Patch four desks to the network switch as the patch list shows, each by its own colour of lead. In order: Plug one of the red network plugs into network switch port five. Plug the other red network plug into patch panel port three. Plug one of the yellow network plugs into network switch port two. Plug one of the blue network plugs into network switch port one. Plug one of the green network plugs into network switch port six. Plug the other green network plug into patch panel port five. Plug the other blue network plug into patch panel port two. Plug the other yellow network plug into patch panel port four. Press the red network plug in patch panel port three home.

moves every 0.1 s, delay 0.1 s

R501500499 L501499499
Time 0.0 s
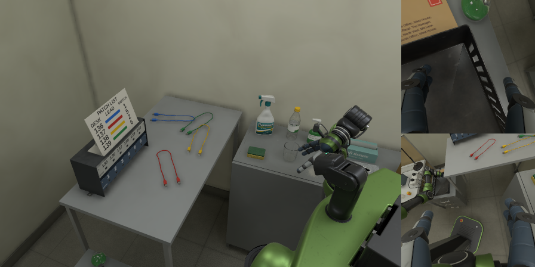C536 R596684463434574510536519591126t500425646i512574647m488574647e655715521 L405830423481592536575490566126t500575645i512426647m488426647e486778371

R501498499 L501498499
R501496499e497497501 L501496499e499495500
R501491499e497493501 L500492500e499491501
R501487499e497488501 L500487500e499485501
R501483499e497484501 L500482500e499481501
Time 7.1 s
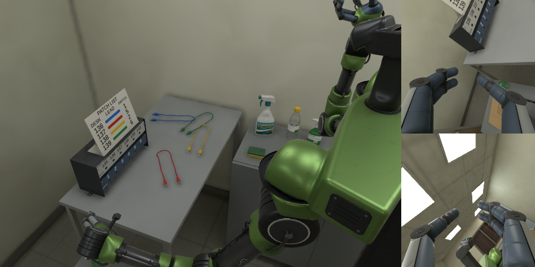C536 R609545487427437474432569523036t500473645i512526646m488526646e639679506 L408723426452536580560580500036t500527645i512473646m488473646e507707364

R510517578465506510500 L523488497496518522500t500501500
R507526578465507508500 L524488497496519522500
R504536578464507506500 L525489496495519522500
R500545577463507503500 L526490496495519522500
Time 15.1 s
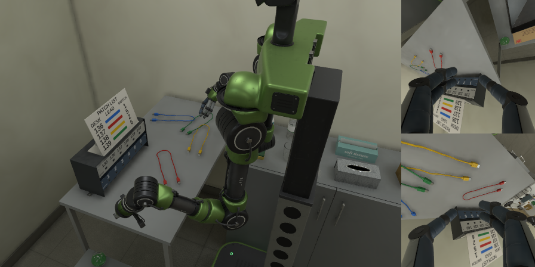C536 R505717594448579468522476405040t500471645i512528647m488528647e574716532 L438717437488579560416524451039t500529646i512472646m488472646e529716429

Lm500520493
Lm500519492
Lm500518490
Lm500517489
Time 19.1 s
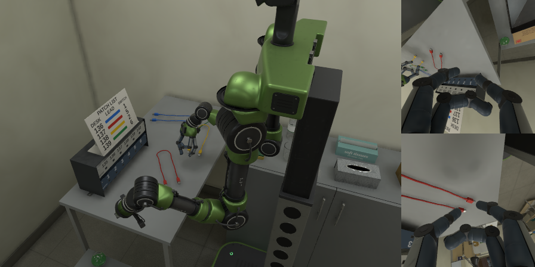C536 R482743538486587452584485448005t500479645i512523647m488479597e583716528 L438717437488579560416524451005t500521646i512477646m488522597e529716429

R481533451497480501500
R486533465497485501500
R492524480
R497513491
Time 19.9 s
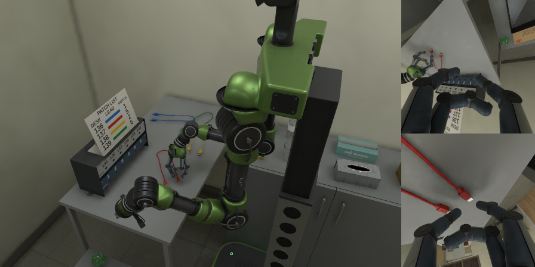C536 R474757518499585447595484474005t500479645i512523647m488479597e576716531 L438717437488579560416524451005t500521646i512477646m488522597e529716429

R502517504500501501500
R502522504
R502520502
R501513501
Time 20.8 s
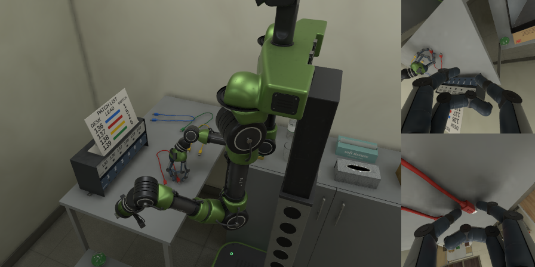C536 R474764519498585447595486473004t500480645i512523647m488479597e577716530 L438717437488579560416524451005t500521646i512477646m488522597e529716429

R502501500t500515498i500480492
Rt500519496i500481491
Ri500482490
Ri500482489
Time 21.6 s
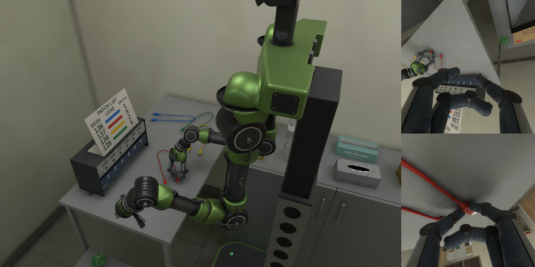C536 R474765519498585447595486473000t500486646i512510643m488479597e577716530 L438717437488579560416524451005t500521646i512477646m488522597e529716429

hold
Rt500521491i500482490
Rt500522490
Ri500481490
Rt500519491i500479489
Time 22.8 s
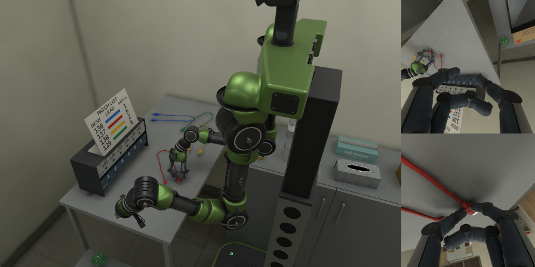C536 R474765519498585447595485473000t500490645i512513643m488479597e577716530 L438717437488579560416524451005t500521646i512477646m488522597e529716429

R491470512500518500500
R486479519500529499500
R482489523500537499500
R481494524501540499500
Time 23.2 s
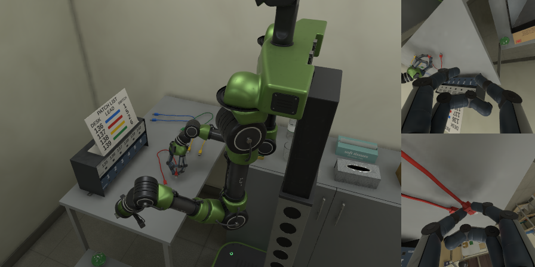C536 R471756524487585449586484452000t500490645i512513643m488479597e578716530 L438717437488579560416524451005t500521646i512477646m488522597e529716429

R481497523501541499500
R482497521500541499500
R482497520500541499500
R483497519500542499500
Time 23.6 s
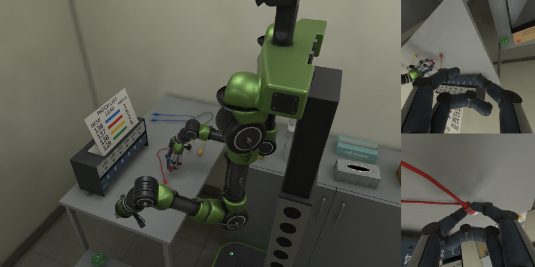C536 R464755532466585460555483418000t500490645i512513643m488479597e578716531 L438717437488579560416524451005t500521646i512477646m488522597e529716429

R483497518500542499500
R482497517500542500500
R481496517500542500500
R481496517500541500500
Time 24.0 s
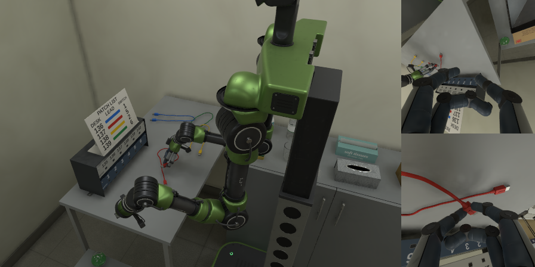C536 R457755538452586480510483402000t500490645i512513643m488479597e572716531 L438717437488579560416524451005t500521646i512477646m488522597e529716429

R480497517499541499500
R478497518499541499500
R475497518499542500500
R472496520499541500500
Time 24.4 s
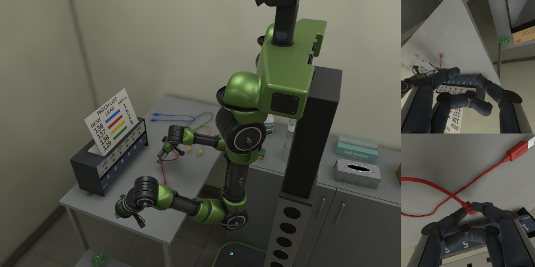C536 R450754545449586503464482409000t500490645i512513643m488479597e560715530 L438717437488579560416524451005t500521646i512477646m488522597e529716429

R465496523500537500500
R458497526500531500500
R457499525500520500500
R462500521
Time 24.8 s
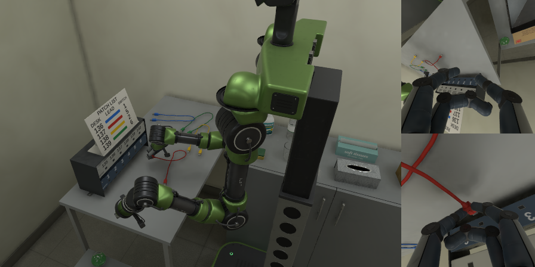C536 R438753553454586524430481431000t500490645i512513643m488479597e540710530 L438717437488579560416524451005t500521646i512477646m488522597e529716429

R476500513
R489499506500501500500
R498499502
hold
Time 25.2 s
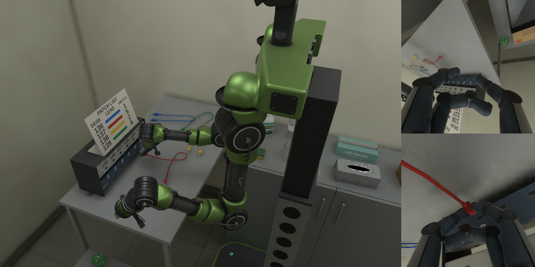C536 R429754558456586526426482435000t500490645i512513643m488479597e528704531 L437717437488579560416524451005t500521646i512477646m488522597e529716429

hold
hold
R494498503497502499500
R488496505495505498500
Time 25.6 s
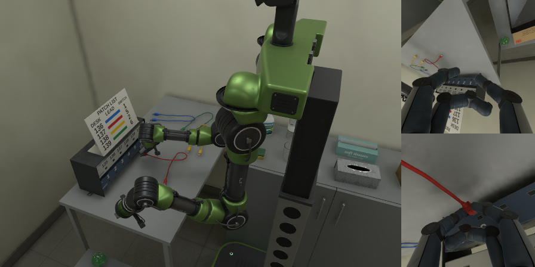C536 R429754558456586526426482435000t500490645i512513643m488479597e528704531 L438717437488579560416524451005t500521646i512477646m488522597e529716429

R485495506
R487497506497503499500
R490498505
R493498504
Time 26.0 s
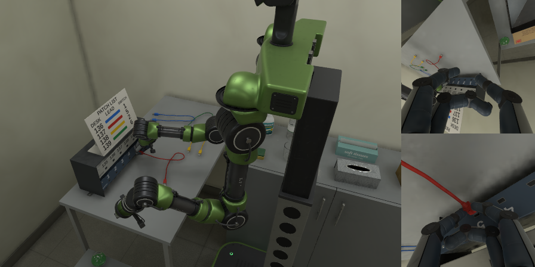C536 R424753559459588524423480440000t500490645i512513643m488479597e521700532 L437717437488579560416524451005t500521646i512477646m488522597e529716429

R496499503
R498499501500500500500
hold
R500499500
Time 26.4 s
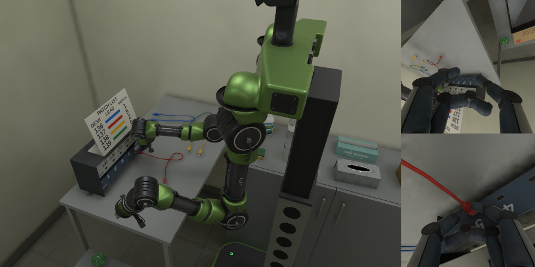C536 R423753560459588524423480440000t500490645i512513643m488479597e519698533 L438717437488579560416524451005t500521646i512477646m488522597e529716429

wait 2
R497499502
R494499503
R491499504
R490499505
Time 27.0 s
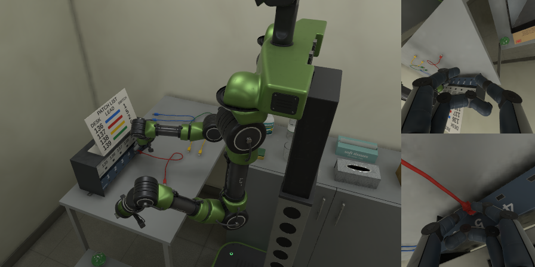C536 R422753560459588524422480440000t500490645i512513643m488479597e518698533 L438717437488579560416524451005t500521646i512477646m488522597e529716429

R490499505
R489499505
R490499505
hold
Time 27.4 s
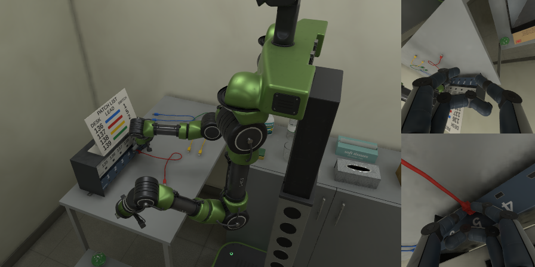C536 R420753561459588524422481440000t500489645i512512643m488479597e515695534 L438717436488579560416524451005t500521646i512477646m488522597e529716429

R499498501
R504498499
R505498499
hold
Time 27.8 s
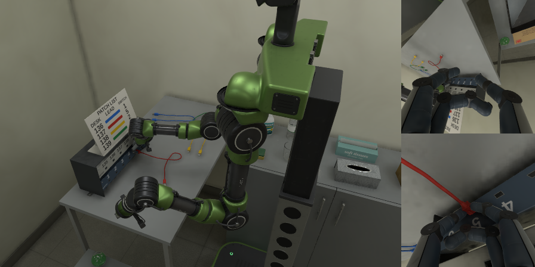C536 R420753561459588524423480440000t500489645i512512643m488479597e515696534 L438717437488579560416524451005t500521646i512477646m488522597e529716429

hold
hold
Rt500500498i500497497
Rt500485499i500509498
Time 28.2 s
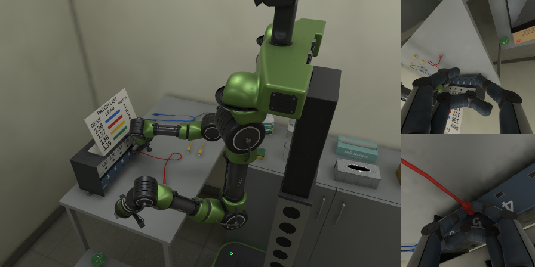C536 R421753561459588524423480440000t500489645i512513643m488479597e517697534 L437717437488579560416524451005t500521646i512477646m488522597e529716429

Rt500487498
Rt500486498i500509497
R502500500t500495501i500509502
Rt500501502i500504504
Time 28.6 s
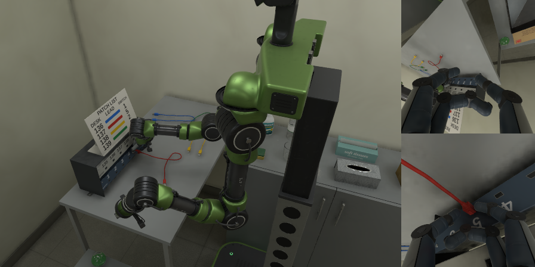C536 R421752561459588524423480440006t500477643i512520641m488479597e517697533 L438717436488579560416524451005t500521646i512477646m488522597e529716429

Rt500505502i500499503
Ri500498503
Ri500498502
hold
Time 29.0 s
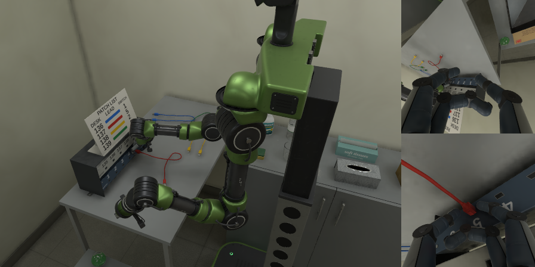C536 R421753561459588524423480440006t500478645i512523644m488479597e517697533 L438717437488579560416524451005t500521646i512477646m488522597e529716429

Ri500500501
Ri500500501
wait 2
R513492494500497499500
R525485487500492497500
R534483478500481492500
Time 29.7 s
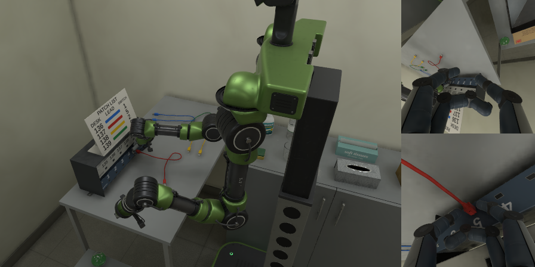C536 R423751560459588523423481439005t500479645i512523647m488479597e518697533 L437717437488579560416524451005t500521646i512477646m488522597e529716429

R535487473499470489500
R531493472499461487500
R526498473498457488500
R522501475497456490500
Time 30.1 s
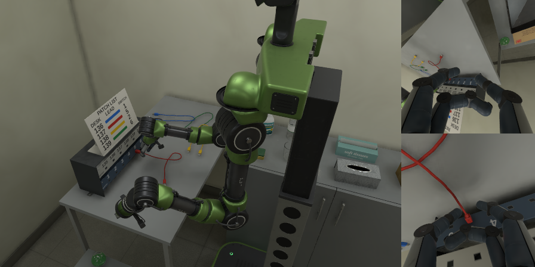C536 R433748551464593509447488416005t500479645i512523647m488479597e528705531 L438717436488579560416524451005t500521646i512477646m488522597e529716429

R520502475496456492500
R520502475495456495500
R521502475494455497500
R521502475493455500500
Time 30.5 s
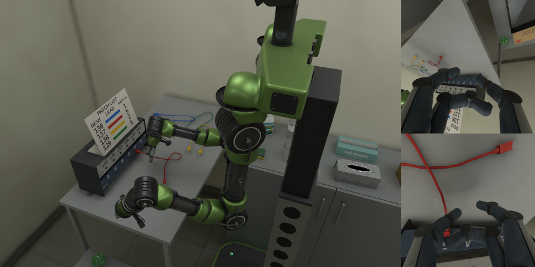C536 R440749541474596488494486401005t500479645i512523647m488479597e537709531 L437717437488579560416524451005t500521646i512477646m488522597e529716429

R521502475491456502500
R520502475490456505500
R520502475489457507500
R520502475488457509500
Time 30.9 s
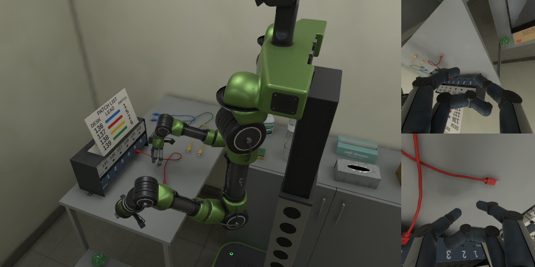C536 R447750532484593467544477413005t500479645i512523647m488479597e546712532 L438717437488579560416524451005t500521646i512477646m488522597e529716429

R520503475487458511500
R520504475486459513500
R519507475485462515500
R516514479486468514500
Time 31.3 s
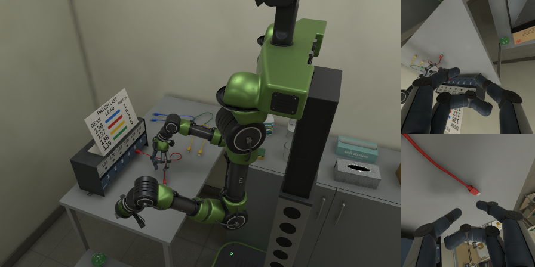C536 R453751523494585448582475448005t500479645i512523647m488479597e555714533 L438717437488579560416524451005t500521646i512477646m488522597e529716429

R513520484488476512500
R508517490492485507500
R505509495496493504500
hold
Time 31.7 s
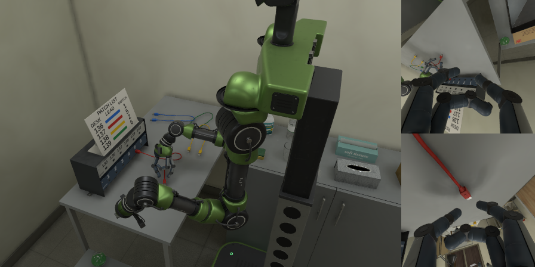C536 R457756517499578437595481475005t500479645i512523647m488479597e559715533 L438717437488579560416524451005t500521646i512477646m488522597e529716429

hold
R501500500
hold
R501505501
R502514501500499500500
